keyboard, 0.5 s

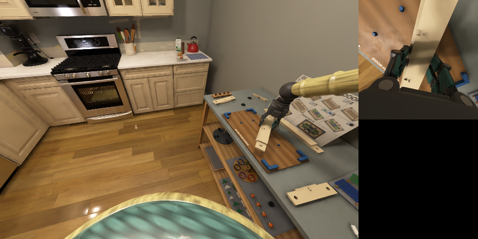R 544 526 521, 0 100 0, 80 0 -60, 52. Base. Camera 617, 0 68 73, 100 0 0

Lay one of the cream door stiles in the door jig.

> d32 f4 w10 q36 x11
